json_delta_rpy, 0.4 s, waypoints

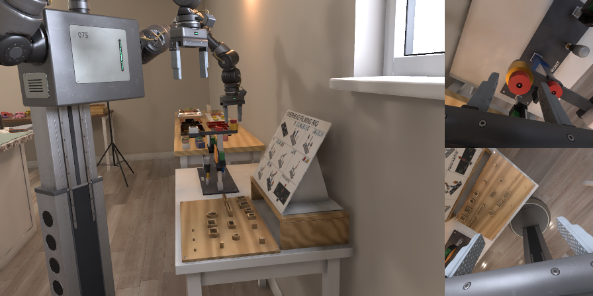R 456 28 509, 0 0 -100, 0 -100 0, 110. L 167 723 283, 0 2 -100, -56 -83 -1, 60. Base. Camera 1091 -810 512, -53 82 -20, 84 54 -4

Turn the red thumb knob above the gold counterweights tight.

{"right": {"position": {"x": 0.0, "y": -0.4, "z": 0.1}}, "left": {"position": {"x": -7.9, "y": -6.1, "z": 72.5}, "rotation": {"roll": 0.1, "pitch": 0.0, "yaw": 0.0}}, "base": {"forward": 0.3, "left": 0.0, "turn_left": 0.0}}
